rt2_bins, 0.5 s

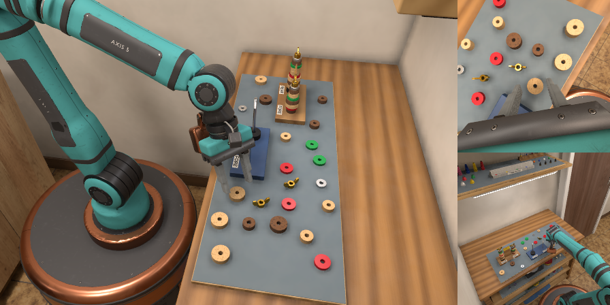R 450 -154 60, 27 -32 -91, -77 -64 0, 50. Camera 497 -712 712, -8 70 -71, 99 12 0

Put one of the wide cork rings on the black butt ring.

0 129 128 105 128 128 128 139
